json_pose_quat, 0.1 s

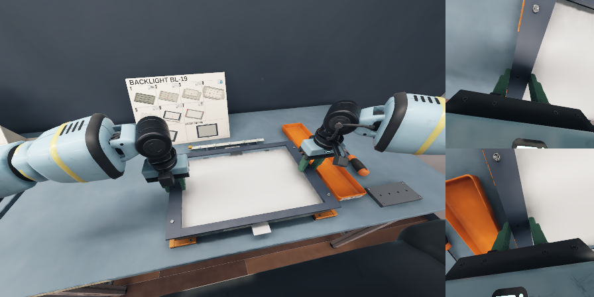R 451 -370 75, 2 1 -100, 1 100 1, 38. L 454 88 75, 1 0 -100, -1 -100 0, 38. Base. Head -10 45. Camera 182 -15 493, 70 -13 -70, -18 -98 0
{"right": {"position": [0.451, -0.370, 0.075], "rotation": [0.008, 0.006, 1.000, 0.004], "gripper": 0.038}, "left": {"position": [0.454, 0.088, 0.075], "rotation": [0.002, 1.000, -0.003, 0.003], "gripper": 0.038}, "base": [0.000, 0.000, 0.000], "head": [-0.178, 0.780]}

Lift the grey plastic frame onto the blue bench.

{"right": {"position": [0.451, -0.327, 0.086], "rotation": [0.007, 0.005, 1.000, 0.002], "gripper": 0.000}, "left": {"position": [0.454, 0.132, 0.085], "rotation": [-0.002, 1.000, -0.003, 0.003], "gripper": 0.000}}
